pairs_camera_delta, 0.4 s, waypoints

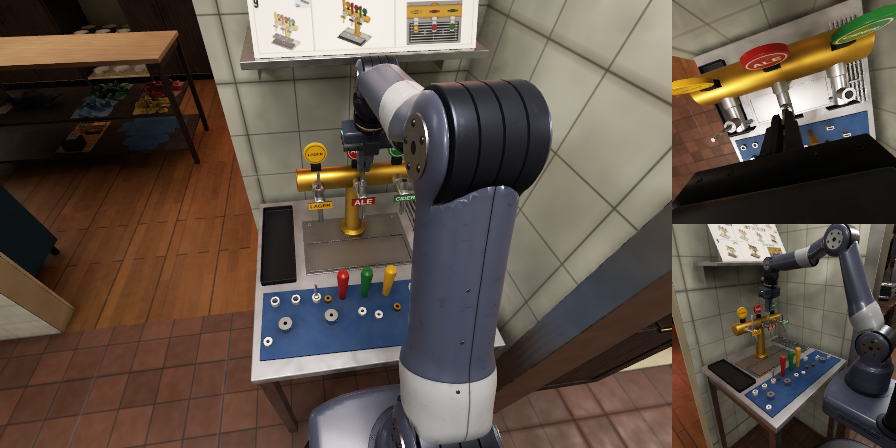R 66 -138 729, -2 53 85, 99 -10 9, 6. Base. Head -8 47. Camera 756, 0 -68 -74

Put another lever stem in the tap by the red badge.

position x=+0 y=+4 z=+4 rotation rx=-0.1 ry=+0.0 rz=+0.0 grip=-3 | base forward=+0 left=+0 turn_left=+0.0
